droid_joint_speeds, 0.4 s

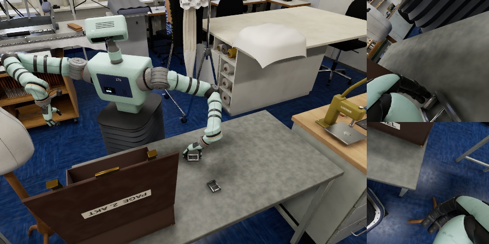R joints 99 81 -83 130 135 -97 92, 329 -206 241, -61 -7 -79, 78 9 -62, 34, tips 12 16 104, 18 63 105, 3 63 105. L joints -36 58 24 107 130 -91 -66, 193 465 19, 0 0 -100, -25 97 0, 64, tips 13 -3 105, 17 -79 106, 4 -79 105. Torso joints 258. Base. Camera 1057 682 935, -76 -24 -61, -29 96 -2

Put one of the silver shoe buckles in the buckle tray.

[0.00, 0.00, 0.00, 0.00, 0.00, 0.00, 0.00, 0.58, 0.000, 0.000, 0.000, 0.000, 0.000, 0.000, 0.000, 0.000, 0.000, 0.01, -0.02, -0.02, -0.02, -0.03, 0.01, -0.02, 0.12, 0.000, 0.029, -0.001, 0.000, -0.013, -0.002, 0.000, -0.007, 0.001, 0.000, 0.000, 0.000, 0.000]
